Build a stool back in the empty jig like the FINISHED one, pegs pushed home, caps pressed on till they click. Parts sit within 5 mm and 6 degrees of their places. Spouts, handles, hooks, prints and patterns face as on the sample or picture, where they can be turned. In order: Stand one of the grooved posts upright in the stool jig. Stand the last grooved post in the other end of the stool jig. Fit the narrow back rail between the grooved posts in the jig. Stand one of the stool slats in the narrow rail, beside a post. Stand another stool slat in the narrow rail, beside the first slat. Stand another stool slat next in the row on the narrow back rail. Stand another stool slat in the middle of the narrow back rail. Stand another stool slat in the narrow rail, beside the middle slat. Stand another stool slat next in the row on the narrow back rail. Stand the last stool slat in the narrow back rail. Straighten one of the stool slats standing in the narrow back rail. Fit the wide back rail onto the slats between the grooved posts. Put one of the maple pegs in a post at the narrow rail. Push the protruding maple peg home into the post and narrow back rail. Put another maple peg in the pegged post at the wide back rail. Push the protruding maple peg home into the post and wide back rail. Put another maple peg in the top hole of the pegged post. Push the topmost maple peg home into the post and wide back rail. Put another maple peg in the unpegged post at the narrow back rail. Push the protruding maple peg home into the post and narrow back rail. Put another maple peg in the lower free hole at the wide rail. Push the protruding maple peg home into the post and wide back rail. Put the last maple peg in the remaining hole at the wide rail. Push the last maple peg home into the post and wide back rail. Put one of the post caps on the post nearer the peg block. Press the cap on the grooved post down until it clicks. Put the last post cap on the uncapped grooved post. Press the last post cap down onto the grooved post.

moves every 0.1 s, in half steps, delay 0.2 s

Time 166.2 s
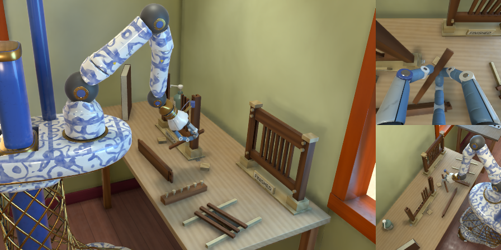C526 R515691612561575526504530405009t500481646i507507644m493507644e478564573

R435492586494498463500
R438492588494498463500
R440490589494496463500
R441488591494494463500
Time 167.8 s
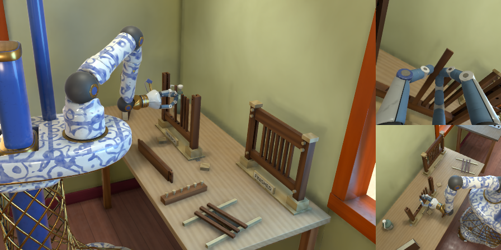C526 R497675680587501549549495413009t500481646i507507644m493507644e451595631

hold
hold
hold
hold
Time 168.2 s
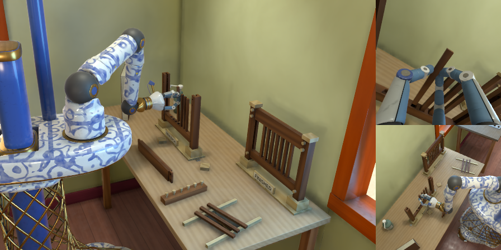C526 R499677681586500552552495415009t500481646i507507644m493507644e453598632

hold
hold
hold
hold
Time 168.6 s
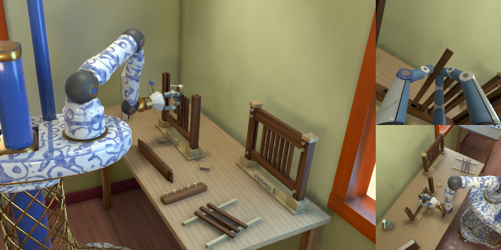C526 R499677681586500552552495415009t500481646i507507644m493507644e453598631

hold
hold
hold
hold
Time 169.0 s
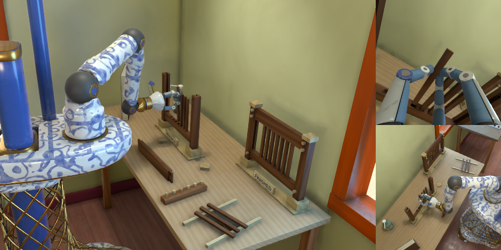C526 R499677681585500552552495415009t500481646i507507644m493507644e453598631

hold
hold
hold
R504504497500496500500
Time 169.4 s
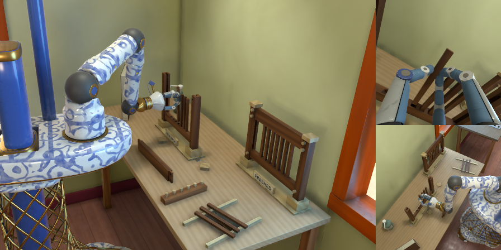C526 R499677681585500552552495415009t500481646i507507644m493507644e453598631

R504508496500494500500
R504510496500496500500
R501508498
R500508500
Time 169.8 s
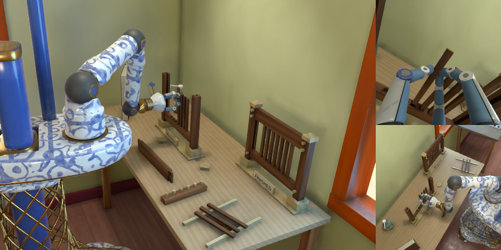C526 R500678680584500554554495416009t500481646i507507644m493507644e454598631

R500508500
R500510500
R500514500
R498516499
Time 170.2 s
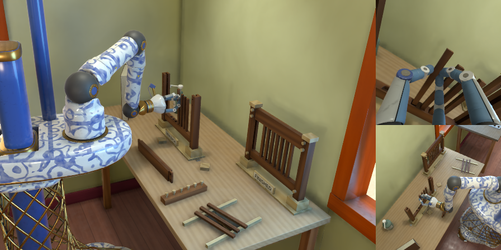C526 R500680680584500554554495416009t500481646i507507644m493507644e454600632

R498514499
R500508500
hold
hold
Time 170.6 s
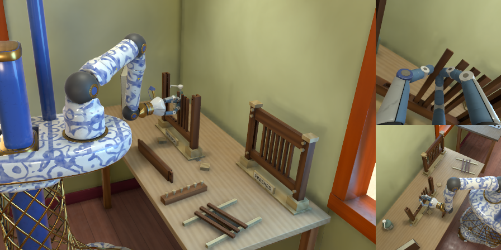C526 R500683680584500554554495416009t500481646i507507644m493507644e454603633

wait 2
Rt500507497i498496498m502496498
Rt500503498i503499500m497499500
Rt500498500i510503502m490503502
Rt500497500i512504503m488504503
Rt500497500i512504503m488504503
hold
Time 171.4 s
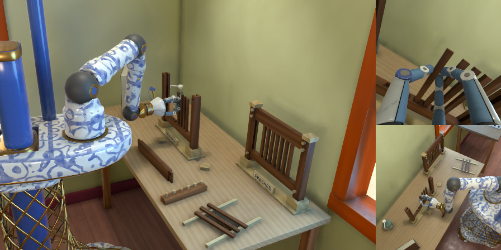C526 R500683680584500554554495416016t500480646i512508645m489508644e454603633

Ri502501500m497501500
hold
Rm501500500
hold
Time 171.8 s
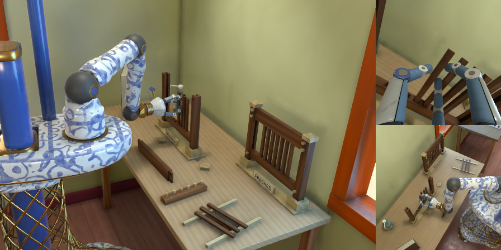C526 R500683680584500554554495416030t500477646i520511647m480511646e454603633

hold
R492500494
R481500488
R477500484
R478504476501502503500m499500500
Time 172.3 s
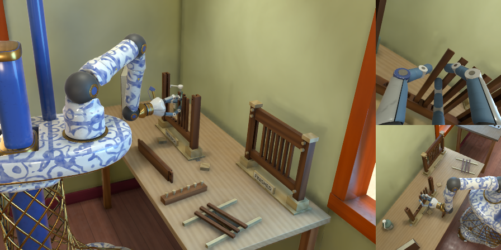C526 R499684680584500554554494416029t500477646i520511646m481511647e454603633

R489508454503506513500
R503514432502510523500
R512520417502514528500
R516522410503518530500
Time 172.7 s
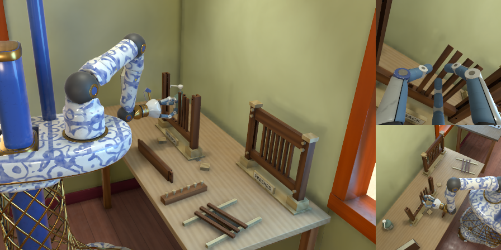C526 R495685674585503553553497415029t500477646i520511646m480511647e454602632

R520522410504518533500
R523520409505518531500
R528522407505520531500
R532520409504518533500
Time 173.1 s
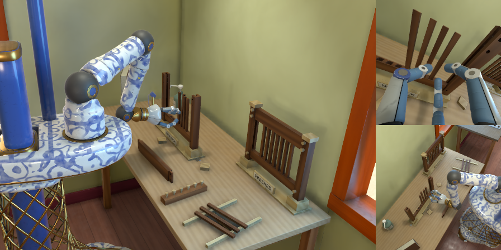C526 R498690654587522543542511410029t500477646i520511646m480511647e464597625

R537520409504516533500
R541518409506516532500e545464433
R545516410506518532500
R546516411506518532500
